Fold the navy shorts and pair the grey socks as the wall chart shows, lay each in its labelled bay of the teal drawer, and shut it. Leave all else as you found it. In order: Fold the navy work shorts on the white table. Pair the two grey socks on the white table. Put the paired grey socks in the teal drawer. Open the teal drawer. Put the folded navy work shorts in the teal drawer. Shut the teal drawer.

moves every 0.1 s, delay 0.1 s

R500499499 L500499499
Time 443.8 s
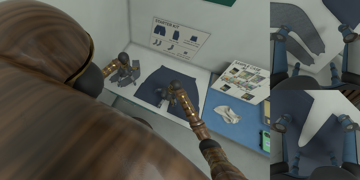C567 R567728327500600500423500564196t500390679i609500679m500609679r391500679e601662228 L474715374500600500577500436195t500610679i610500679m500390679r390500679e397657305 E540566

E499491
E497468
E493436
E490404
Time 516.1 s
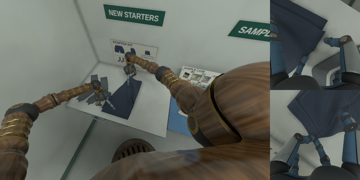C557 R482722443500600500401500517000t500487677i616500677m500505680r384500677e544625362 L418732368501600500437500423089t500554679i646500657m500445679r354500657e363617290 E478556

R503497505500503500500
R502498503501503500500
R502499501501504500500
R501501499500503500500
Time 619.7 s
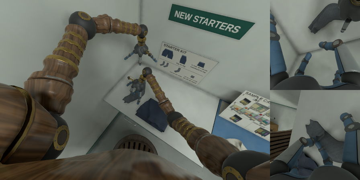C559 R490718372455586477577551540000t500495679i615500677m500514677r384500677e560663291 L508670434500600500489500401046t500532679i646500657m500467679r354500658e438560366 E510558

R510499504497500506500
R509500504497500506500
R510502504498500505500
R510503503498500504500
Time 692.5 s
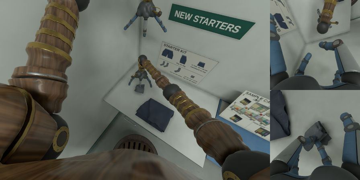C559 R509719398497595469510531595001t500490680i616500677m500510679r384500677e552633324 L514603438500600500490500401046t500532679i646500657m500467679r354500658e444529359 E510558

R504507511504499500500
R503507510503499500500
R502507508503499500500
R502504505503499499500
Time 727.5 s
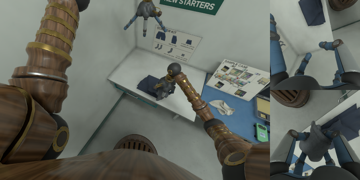C559 R556688358500600500535500594041t500470678i530501678m500530678r471500678e611655278 L513603439500600500489500401046t500532679i646500657m500467679r354500658e444529360 E510558

B493500499
B495500499
hold
hold
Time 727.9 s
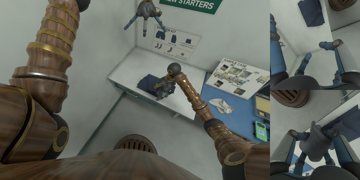C559 R556688359500600500535500594041t500470678i530501678m500530678r471500678e611655278 L514603439500600500490500401046t500532679i646500657m500467679r354500658e444530360 E510558

hold
hold
hold
hold
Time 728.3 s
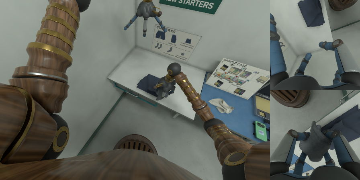C559 R556688358500600500535500594041t500470678i530501678m500530678r471500679e611655278 L514603439500600500490500401046t500532679i646500657m500467679r354500658e444530360 E510558

L498503497501501500500t500495500m500506500
L498509497502502499500
L498515497502502499500t500495500m500506500
L498519497503503499500t500497499m500505498
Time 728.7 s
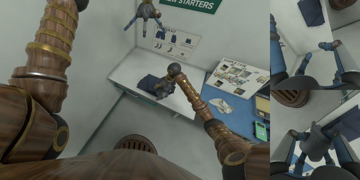C559 R556688358500600500535500594041t500470678i530501678m500530678r471500679e611655278 L513605439500600501488501401038t500529679i646500657m500471679r354500658e442530360 E510558

L498525496504504498500t500490495i495500504m500514493r503500503
L498528495505505498500t500498499i499500500m500504498r501500500e489508503
L498529494505506498500t500495498i496500503m500507497r502500502e490508503
L497529495505506498500t500493497i493500505m500511495r506500505e490509503
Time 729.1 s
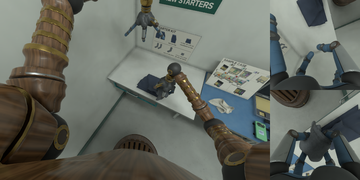C559 R556688358500600500535500594041t500470678i530501678m500530678r471500679e611655278 L513616437502600507482507402020t500521676i643500660m500481675r356500660e436532361 E510558

L498530495505505498500t500492496i492500506m500512494r508500506
L497531495505505498500t500506504i505500496m500490505r497500497
L498531495504506498500
L497530496505505498500i506500495e492513503
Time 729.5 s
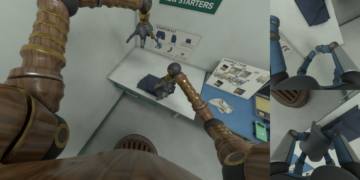C559 R556688358500600500535500594041t500470678i530501678m500530678r471500678e611655278 L512630436505599514474515405009t500517675i638500663m500488672r361500663e430535361 E510558

L498530495505505498500i503500498e494512503
L498529494505506498500e494513503
L498530495505506498500
L497530496505505498500
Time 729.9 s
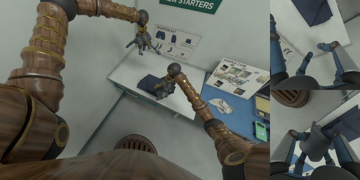C559 R556688358500600500535500594041t500470678i530501678m500530678r471500679e611655278 L512644435509598520466522408029t500524679i647500657m500475679r354500658e426539362 E510558

L498530495505505498500
L498530495505505498500e498515503
L498530495505505498500e499515503
L498529495505505498500e498517503
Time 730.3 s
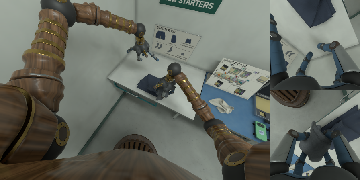C559 R556688358500600500535500594041t500470678i530501678m500530678r471500678e612655278 L512658434514596526460530413030t500524679i646500657m500475679r354500658e423545363 E510558

L498526496504505498500e498518503
L498521497503504499500e499515502
L498515497503503499500e501511502
L499510497
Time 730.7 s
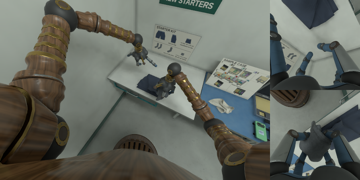C559 R556688358500600500535500594041t500470678i530501678m500530678r471500678e611655278 L511670433518594531454535418030t500524679i646500657m500475679r354500658e422550364 E510558

L499505498501501500500
hold
hold
hold
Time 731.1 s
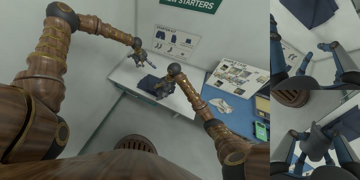C559 R556688358500600500535500594041t500470678i530501678m500530678r471500679e611655278 L511673433519593532453537420030t500524679i646500657m500475679r354500658e421552364 E510558

hold
L499499499
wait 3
Le497511501
Le490522501
L499500499e484533500
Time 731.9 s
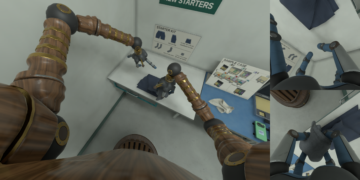C559 R556688358500600500535500594041t500470678i530501678m500530678r471500679e611655278 L511673433519593532453537420030t500524679i646500657m500475679r354500658e420553364 E510558

Le486536500
Le487534499
Le488534497
Le489537496
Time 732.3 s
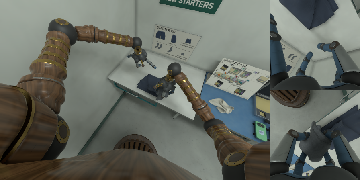C559 R556688358500600500535500594041t500470678i530501678m500530678r471500679e612655278 L511673433519593532453537420030t500524679i646500657m500475679r354500658e413566364 E510558

Le493538496
L500500499e495539495
Le496535494
Le498536493
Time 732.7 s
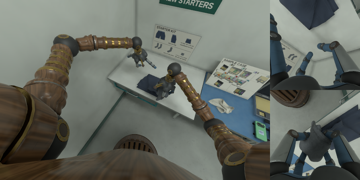C559 R556688358500600500535500594041t500470678i530501678m500530678r471500679e612655278 L511673433519593532453537420030t500524679i646500657m500475679r354500658e409581362 E510558

Le500537492
Le504537492
Le505536491
Le506535490
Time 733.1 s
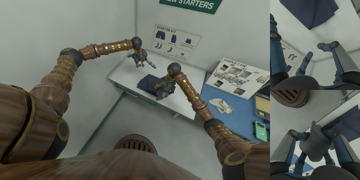C559 R556688358500600500535500594041t500470678i530501678m500530678r471500679e612655278 L511673433519593532453537420030t500524679i646500657m500475679r354500658e407597358 E510558

Le508533490
L500499499e510532490
Le512532489
Le514531488
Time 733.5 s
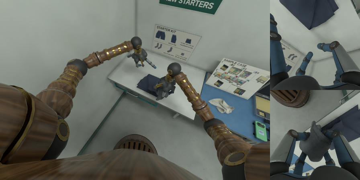C559 R556688358500600500535500594041t500470678i530501678m500530678r471500679e612655278 L511673433519593532453537420030t500524679i646500657m500475679r354500658e410611353 E510558

Le515529488
Le517527489
Le518526488
L500499500501499500500e519524488
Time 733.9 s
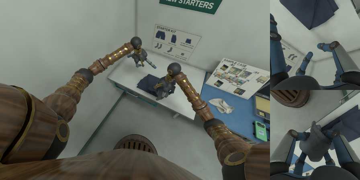C559 R556688359500600500535500594041t500470678i530501678m500530678r471500679e611655278 L511673433519593532453537420030t500524679i646500657m500475679r354500658e415625348 E510558

Le520522488
Le520521489
Le521519489
Le521517489
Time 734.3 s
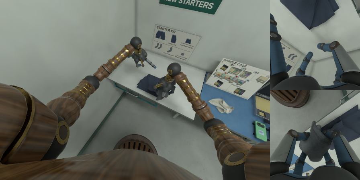C559 R556688359500600500535500594041t500470678i530501678m500530678r471500678e611655278 L511673433519593532453537420030t500524679i646500657m500475679r354500658e423635342 E510558

Le521516489
Le522515490
Le522513490
Le522511490
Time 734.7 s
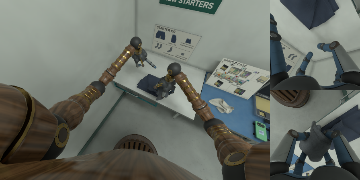C559 R556688359500600500535500594041t500470678i530501678m500530678r471500679e611655278 L511673433519593532453537420030t500524679i646500657m500475679r354500658e432643337 E510558

Le521509490
L499499499e521508491
Le521508492
Le521507492
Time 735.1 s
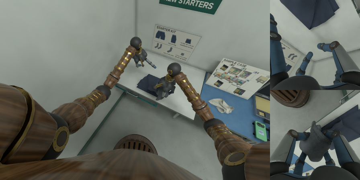C559 R556688359500600500535500594041t500470678i530501678m500530678r471500679e611655278 L511673433519593532453537420030t500524679i646500657m500475679r354500658e440648332 E510558

Le521505492
Le521504492
Le520503493
hold
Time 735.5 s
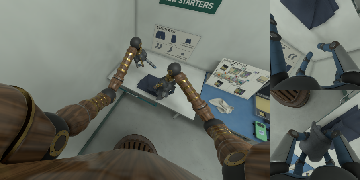C559 R556688359500600500535500594041t500470678i530501678m500530678r471500679e611655278 L511673433519593532453537420030t500524679i646500657m500475679r354500658e449651328 E510558

L499500499
hold
hold
hold
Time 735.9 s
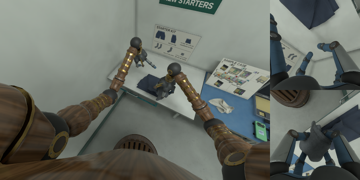C559 R556688359500600500535500594041t500470678i530501678m500530678r471500678e611655278 L511673433519593532453537420030t500524679i646500657m500475679r354500658e452652327 E510558

hold
L498501496501500499500
L497504493502500499500
L495508490503500498500
L493511488505500497500
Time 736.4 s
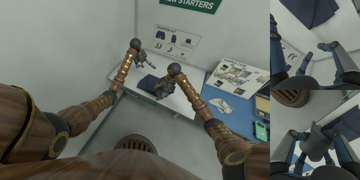C559 R556688359500600500535500594041t500470678i530501678m500530678r471500678e611655278 L510674432520592533454539420030t500524679i646500657m500475679r354500658e451654325 E510558

L491515485506500497500
L490517482506500497500
L490518482506500496500
L491518482507500496500
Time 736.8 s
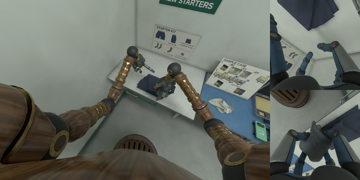C559 R556688359500600500535500594041t500470678i530501678m500530678r471500679e611655278 L508680427523589540455546423030t500524679i646500657m500475679r354500658e448663313 E510558

L490518482507500496500
L490518482507500496500
L490518482507500496500
L491517482507500496500
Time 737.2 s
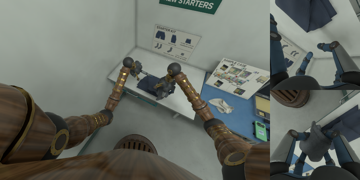C559 R556688359500600500535500594041t500470678i530501678m500530678r471500679e611655278 L503689419529582549459557429030t500524679i646500657m500475679r354500658e444672296 E510558

L491517482506500496500
L491518482506500496500
L490518482507500496500
L490518482507500496500
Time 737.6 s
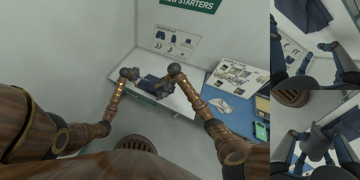C559 R556688359500600500535500594041t500470678i530501678m500530678r471500679e611655278 L500696412534575557462566435030t500524679i646500657m500475679r354500658e442677278 E510558

L490518481507500496500
L489518481508499496500
L489517480508499496500
L489516479507500496500
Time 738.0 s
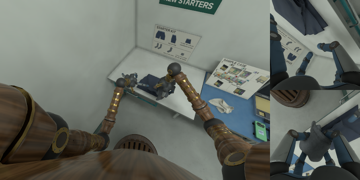C559 R556688359500600500535500594041t500470678i530501678m500530678r471500678e611655279 L496704404538566565467575443030t500524679i646500657m500475679r354500658e441680260 E510558

L489517479507500496500
L488517479508500495500
L489517479508500495500
L489517480507500496500
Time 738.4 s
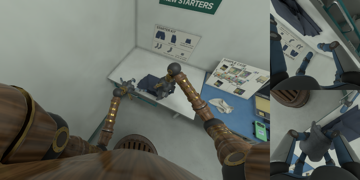C559 R556688359500600500535500594041t500470678i530501678m500530678r471500679e611655279 L491712395542556572472583452030t500524679i646500657m500475679r354500658e441679243 E510558

L490517481507500496500
L490518482507500496500
L490519484507500496500
L492518486508500495500
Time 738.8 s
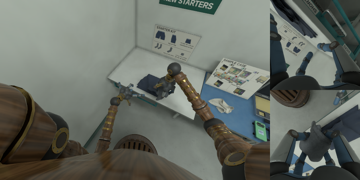C558 R556688359500600500535500594041t500470678i530501678m500530678r471500678e611655279 L487718388545547576476588460030t500524679i646500657m500475679r354500658e439677231 E510558

L494518488508500495500
L494518490507500496500
L496517493506500497500
L497515495505500497500e493500503
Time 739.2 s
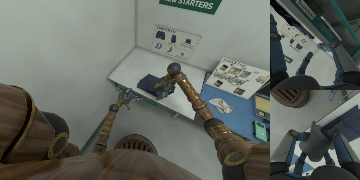C558 R556688359500600500535500594041t500470678i530501678m500530678r471500679e612655279 L484727383548533581483594471030t500524679i646500657m500475679r354500658e432676226 E510558

L498515496505500497500e503501503
L498517495505500497500e511502503
L498519495505500496500
L498520496506500496500
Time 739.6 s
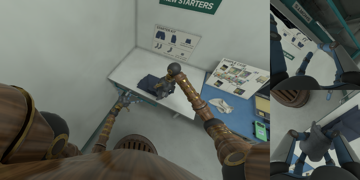C558 R556688359500600500535500594041t500470678i530501678m500530678r471500679e612655279 L483735381549525583487597478030t500524679i646500657m500475679r354500658e432676227 E510558

L498523496507500496500
L498524497507500496500
L498521498506500497500
L499516499505500498500
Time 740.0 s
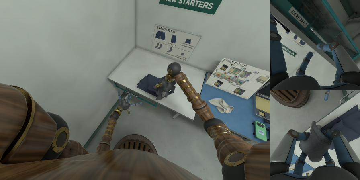C558 R556688359500600500535500594041t500470678i530501678m500530678r471500679e611655279 L482744380550513585494599488030t500524679i646500657m500475679r354500658e440677233 E510558

L500512499503500498500
L499508499502500499500
hold
L500500499
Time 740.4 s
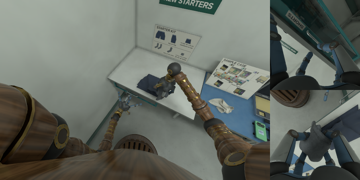C559 R556688359500600500535500594041t500470678i530501678m500530678r471500678e611655279 L482750379550507586496600494030t500524679i646500657m500475679r354500658e442678239 E510558

hold
hold
L500501500
L501502501
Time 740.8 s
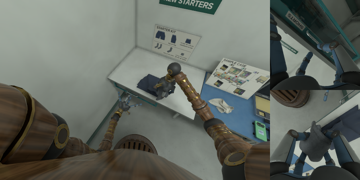C558 R556688359500600500535500594041t500470678i530501678m500530678r471500678e611655279 L482750379550507586496600494030t500524679i646500657m500475679r354500658e442678239 E510558

L501503503
L502503505
L503504506501500499500
L504505506
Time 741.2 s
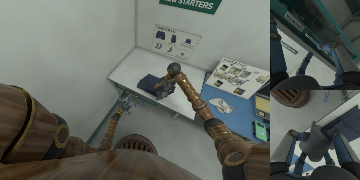C558 R556688359500600500535500594041t500470678i530501678m500530678r471500679e611655279 L483752381550507586496600494030t500524679i646500657m500475679r354500658e442679241 E510558

L504505507
L504503508
L505502508
L505501508
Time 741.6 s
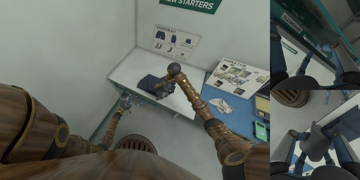C559 R556688359500600500535500594041t500470678i530501678m500530678r471500678e611655279 L485754384550506586497600495030t500524679i646500657m500475679r354500658e442679247 E510558

L505500508
L505500508
L505499508
L504499507
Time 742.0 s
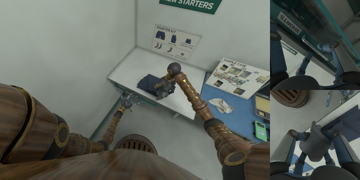C559 R556688359500600500535500594041t500470678i530501678m500530678r471500679e611655279 L487754388550506586497600495030t500524679i646500657m500475679r354500658e442680251 E510558

L503500505
L502500503
hold
hold
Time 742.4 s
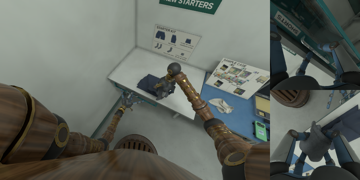C559 R556688359500600500535500594041t500470678i530501678m500530678r471500679e611655279 L489755391550506586497600495030t500524679i646500657m500475679r354500658e442680254 E510558

hold
Lt500494500m500504500
hold
Lt500494500m500505500
Lt500494500m500505500
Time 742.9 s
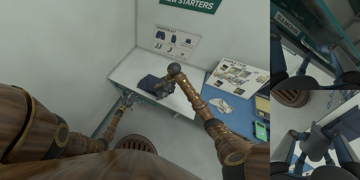C559 R556688359500600500535500594041t500470678i530501678m500530678r471500679e611655279 L489755391550506586497600495023t500520679i646500657m500478679r354500658e442680254 E510558

Lt500494500m500505500
Lt500494500m500505500
Lt500494500m500505500
Lt500494500m500505500
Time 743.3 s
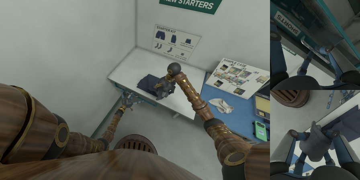C559 R556688359500600500535500594041t500470678i530501678m500530678r471500679e611655279 L489755391550506586497600495008t500512679i646500657m500484679r354500658e442680254 E510558

Lt500498499m500506499
Lm500506500
Lt500500499m500505500
Lt500498499
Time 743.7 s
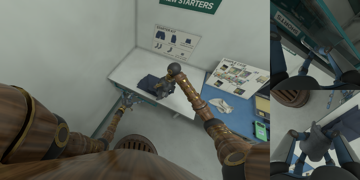C559 R556688359500600500535500594041t500470678i530501678m500530678r471500679e611655279 L489755391550506586497600495001t500510679i646500657m500490679r354500658e442680254 E510558

Lt500491495i498500501m500510493r502500502
Lt500481489i495500504m500523483r507500506
Lt500472480i492500506m500534471r508500506
Lt500472478i492500506m500535469r508500506
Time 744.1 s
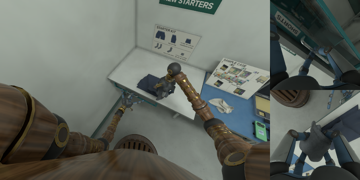C559 R556688359500600500535500594041t500470678i530501678m500530678r471500679e611655279 L489755391550506586497600495000t500507678i642500660m500495676r358500661e441680254 E510558

Lt500473480i492500506m500533471r508500506
L497498496t500473480i492500506m501534471r508500505
L496498494i492500505r508500505
L495498491t500472479i492500505r508500505
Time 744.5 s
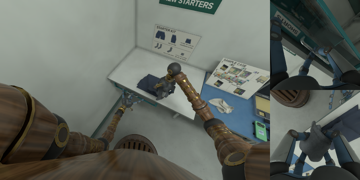C559 R556688359500600500535500594041t500470678i530501678m500530678r471500678e611655278 L489755391550506586497600495000t500507678i632500668m500496676r369500668e441680254 E510558

L493498488i492500505m500534470r508500505
L490499483i492500505r509500505
L488499480i491500504r509500504
L487498479i494500503r507500503
